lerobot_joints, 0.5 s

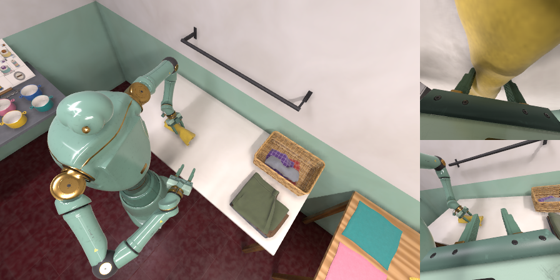R joints 61 40 -77 114 -70 27 -63, 384 47 344, 0 98 -21, 100 0 1, 48. L joints 52 85 -141 110 -57 -39 -35, 145 431 21, 47 -17 -87, 33 94 0, 60. Torso joints 426. Base. Camera 567 -304 1288, -13 50 -86, 94 34 6
{"right_j1.pos": 60.6, "right_j2.pos": 39.7, "right_j3.pos": -77.0, "right_j4.pos": 113.6, "right_j5.pos": -69.5, "right_j6.pos": 27.3, "right_j7.pos": -62.9, "right_grip.pos": 44, "left_j1.pos": 52.4, "left_j2.pos": 84.7, "left_j3.pos": -140.9, "left_j4.pos": 109.7, "left_j5.pos": -57.2, "left_j6.pos": -38.7, "left_j7.pos": -34.5, "left_grip.pos": 55, "t1.pos": 425.8, "forward.pos": 0.0, "left.pos": 0.0, "turn_left.pos": 0.0}

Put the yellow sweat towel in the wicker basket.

{"right_j1.pos": 60.6, "right_j2.pos": 39.7, "right_j3.pos": -77.0, "right_j4.pos": 113.6, "right_j5.pos": -69.5, "right_j6.pos": 27.3, "right_j7.pos": -62.9, "right_grip.pos": 44, "left_j1.pos": 47.1, "left_j2.pos": 85.5, "left_j3.pos": -134.8, "left_j4.pos": 109.2, "left_j5.pos": -58.4, "left_j6.pos": -37.2, "left_j7.pos": -34.6, "left_grip.pos": 46, "t1.pos": 426.1, "forward.pos": -0.1, "left.pos": 0.0, "turn_left.pos": 0.0}
